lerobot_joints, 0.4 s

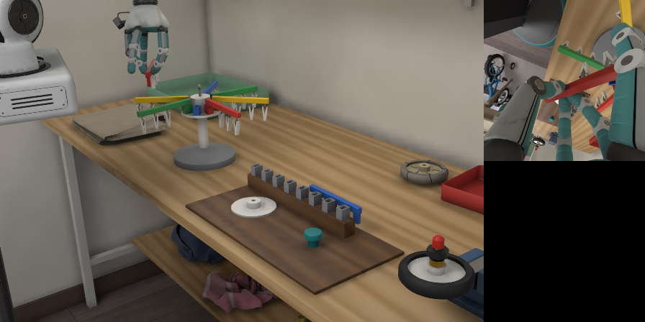R joints -38 13 125 -9 54 64, 370 200 1056, -8 -22 -97, 94 -34 0, 8, tips 0 -12 146, 90 -29 145, 6 10 145, -7 10 146, -89 -29 145. Torso joints 770. Base. Camera 73 -1281 1387, 31 88 -36, 94 -35 -5
{"j1.pos": -37.8, "j2.pos": 12.6, "j3.pos": 125.0, "j4.pos": -9.1, "j5.pos": 54.3, "j6.pos": 63.6, "grip.pos": 5, "thumb_x.pos": 0.0, "thumb_y.pos": -12.1, "thumb_z.pos": 145.9, "index_x.pos": 90.0, "index_y.pos": -29.3, "index_z.pos": 144.6, "middle_x.pos": 6.3, "middle_y.pos": 9.9, "middle_z.pos": 145.5, "ring_x.pos": -6.6, "ring_y.pos": 9.7, "ring_z.pos": 145.8, "little_x.pos": -89.2, "little_y.pos": -29.1, "little_z.pos": 145.2, "t1.pos": 769.8, "forward.pos": 0.0, "left.pos": 0.0, "turn_left.pos": 0.0}

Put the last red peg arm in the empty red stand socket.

{"j1.pos": -41.9, "j2.pos": 25.6, "j3.pos": 107.3, "j4.pos": -12.7, "j5.pos": 55.8, "j6.pos": 43.2, "grip.pos": 0, "thumb_x.pos": 0.0, "thumb_y.pos": 11.0, "thumb_z.pos": 129.8, "index_x.pos": 89.0, "index_y.pos": -29.0, "index_z.pos": 144.9, "middle_x.pos": -2.7, "middle_y.pos": -7.0, "middle_z.pos": 132.7, "ring_x.pos": 2.6, "ring_y.pos": -8.2, "ring_z.pos": 132.8, "little_x.pos": -89.6, "little_y.pos": -29.2, "little_z.pos": 145.2, "t1.pos": 769.8, "forward.pos": 0.0, "left.pos": 0.0, "turn_left.pos": 0.0}
